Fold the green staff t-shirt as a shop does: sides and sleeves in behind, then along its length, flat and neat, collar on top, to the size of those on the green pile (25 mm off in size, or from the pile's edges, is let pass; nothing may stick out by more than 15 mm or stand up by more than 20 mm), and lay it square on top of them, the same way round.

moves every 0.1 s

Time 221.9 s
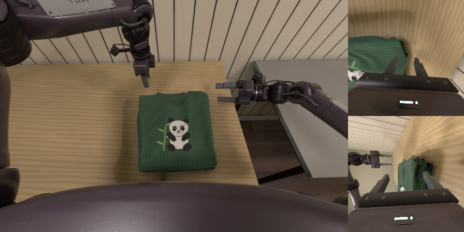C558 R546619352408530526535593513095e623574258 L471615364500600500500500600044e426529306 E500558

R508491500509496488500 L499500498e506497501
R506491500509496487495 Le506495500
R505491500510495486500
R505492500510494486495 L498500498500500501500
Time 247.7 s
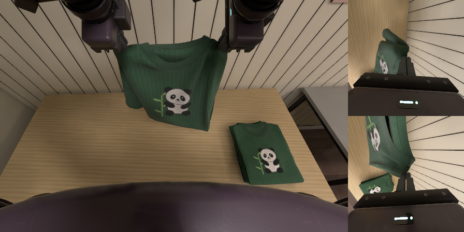C558 R530554334500585553500447585003e600492263 L469554334500585553500447585002e406493265 E500558

B502558500
B502555500
B501552499
B502550499
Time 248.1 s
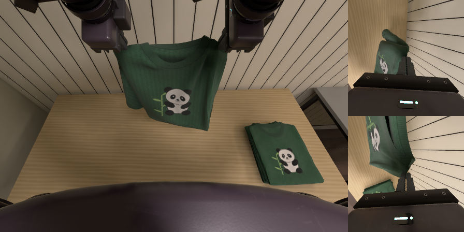C558 R530554334500585553500447585003e600492264 L469554334500585553500447585002e406493265 E500558

B502547499
B502543500
B501539500
B501535500
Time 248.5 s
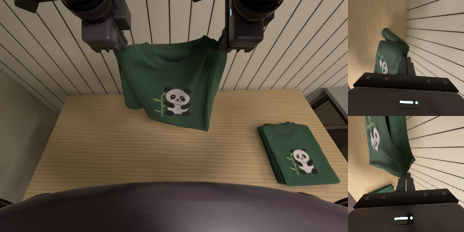C558 R530554334500585553500447585003e599492264 L469554334500585553500447585002e405493265 E500558

B501531499
B501526499
B501522500
B501517500
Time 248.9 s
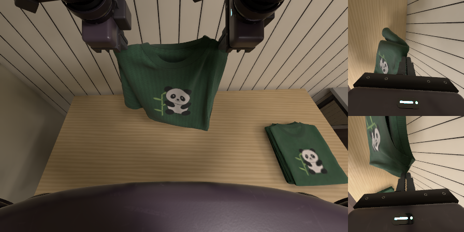C558 R530554334500585553500447585003e598492264 L469554334500585553500447585002e404493265 E500558

B500512500
B500508500
hold
hold
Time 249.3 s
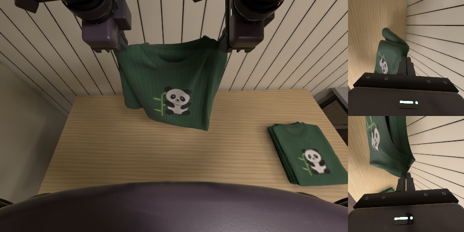C558 R530554334500585553500447585003e597492264 L469554334500585553500447585002e403493265 E500558

hold
hold
hold
hold
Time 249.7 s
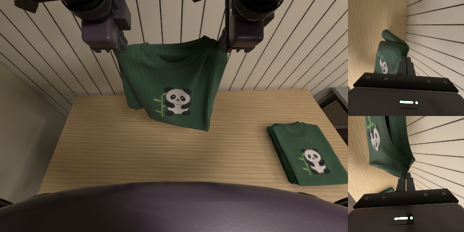C558 R530554334499585553500447585003e596492264 L469554334500585553500447585002e402493265 E500558

hold
hold
hold
R502500498500501500500 L502500499500501500500
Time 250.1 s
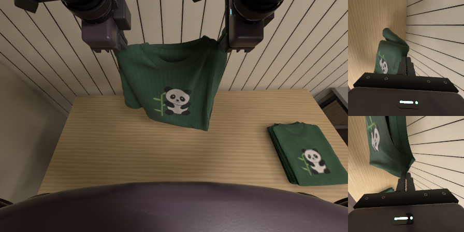C558 R530554334500585553500447585003e597492264 L469554334500585553500447585002e403493265 E500558

R504500497 L503500500
R505501496499503500500 L505501501500502500500
R507502494499504500500 L508502502500504500500
R510503493500505499500 L510503504500506500500
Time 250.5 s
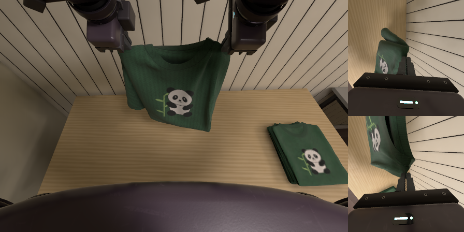C558 R533555333502585552504448585003e597492263 L472555336503585552504448585002e403494267 E500558

R512504492500506499500 L512504505500506500500
R513505491499507500500 L514505506499507500500
R514505490499508501500 L516505507499508500500
R515506490499509500500 L518506508500509500500
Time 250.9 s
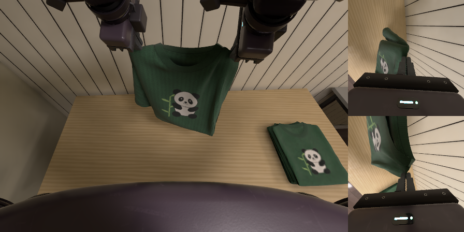C558 R538557330508586550514449585003e599493262 L478557339508586550513449585002e406494270 E500558

R516506490499509500500 L520507508500509500500
R516507489499509500500e501497492 L520507508499509500500
R516507488499510500500e499494488 L521507509499510500500
R515507488500511500500e500496492 L522507509499511500500
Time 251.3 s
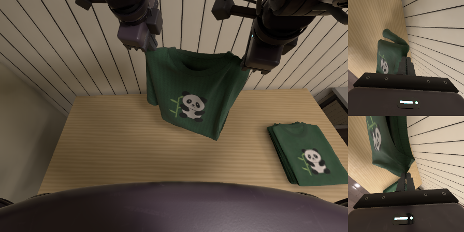C558 R545561325515587547526450583003e600492258 L488561344515587547526450583002e410495276 E500558

R515507488499511501500e502500497 L522507509500511500500
R515507488499511501500 L522507509500510501500
R515507489499510500500 L523508509499510501500e517501512
R514507490499510500500 L523507508499510500500
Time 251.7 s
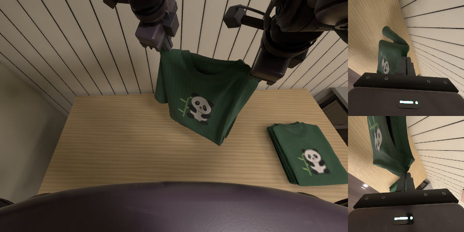C558 R552564321522588543539452578003e601493257 L498565348521588543539452578002e416496281 E500558

R512507489499510500500 L522507508499510500500
R510507489499509500500 L521506507500510500500
R509506490499509501500e499499499 L519506506500509500500
R508506491500509501500e498498498 L518506505500509500500
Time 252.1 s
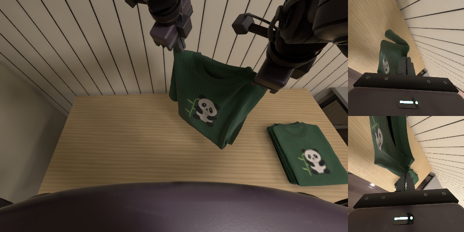C558 R557568317527588538551453572003e602493256 L507568352527588538551453572002e423498286 E500558

R508506490500509500500e497498499 L519507505499509501500
R508507490499510500500e497498500 L520507506499509501500
R509507490499510501500e498498500 L522507505500510500500
R508507490499510501500e499498500 L522507505500510500500
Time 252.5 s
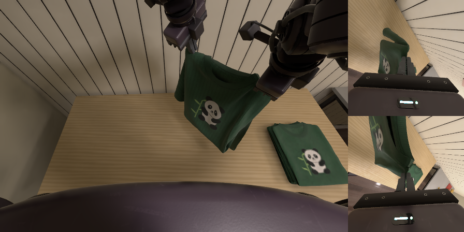C558 R561571313531589533561455565003e601492255 L517571355531589533561454565002e430500291 E500558

R508508489499511501500e498499501 L523508505499510501500
R507509489500511500500e497499502 L524509504500511501500
R507508489500511500500e498499502 L525508503500511500500
R506508489499511501500e499500503 L524508503500511500500
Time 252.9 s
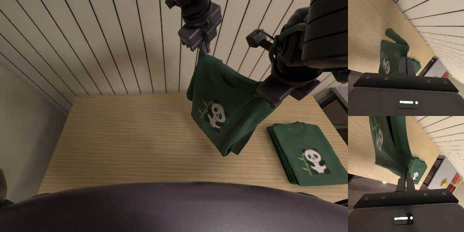C558 R565575309535590527572456554003e601492255 L528575358535590526571456554002e440502294 E500558

R506508489499511501500e499500503 L524508503500511501500
R506508490499510501500e499500504 L524508503500511501500
R505508490500510501500e499500505 L524508502500510500500
R504508491500510501500e499501505 L523508501500510500500
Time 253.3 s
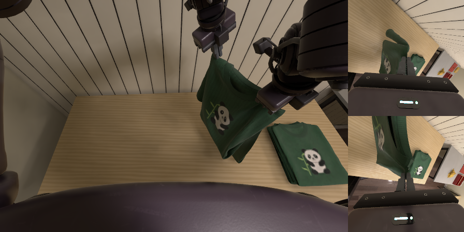C558 R568580305538590520580457542003e601492255 L539580359538590520580457542002e450506297 E500558

R503507492500510501500 L521507500500509501500
R503506492500509501500 L519506500500509501500
R503506492500508500500 L518506500500508500500
R502505494500507500500 L517506499500507500500
